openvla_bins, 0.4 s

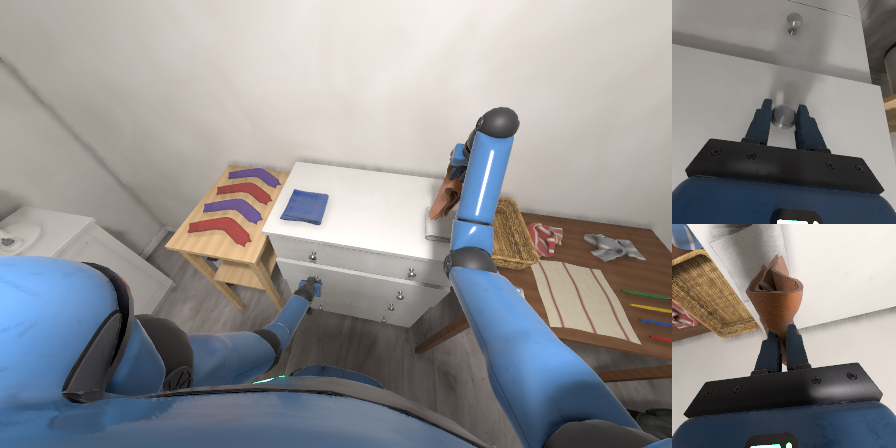R 380 -152 706, 12 28 95, -95 -23 19, 13. L -101 278 1074, 12 -2 99, -98 -15 11, 34. Base. Head 11 52. Camera 1084, 0 -62 -78

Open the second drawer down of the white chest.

128 128 128 128 128 128 19 126 134 123 128 128 128 66 128 128 128 128 128
